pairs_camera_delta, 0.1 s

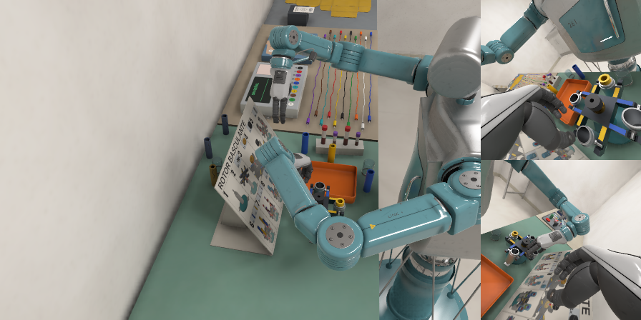R 123 -135 1211, 6 74 67, -28 65 -70, 30, tips 15 24 124, 24 69 125, 7 69 125. L 172 70 1192, 7 71 70, -63 57 -52, 37, tips 15 -21 124, 24 -73 125, 6 -73 125. Base. Camera 1020, -6 -73 -68

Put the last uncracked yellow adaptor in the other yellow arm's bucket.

R: position x=-17 y=-24 z=+10 rotation rx=+0.7 ry=-0.2 rz=+0.0 grip=+1 thumb thumb_x=+0 thumb_y=+0 thumb_z=+0 index index_x=+0 index_y=+0 index_z=+0 middle middle_x=+0 middle_y=+0 middle_z=+0 | L: position x=+34 y=-29 z=+37 rotation rx=+0.0 ry=-5.9 rz=-6.2 thumb thumb_x=+0 thumb_y=-1 thumb_z=+0 index index_x=+0 index_y=+1 index_z=+0 middle middle_x=+0 middle_y=+0 middle_z=+0 | base forward=+0 left=+0 turn_left=+0.0
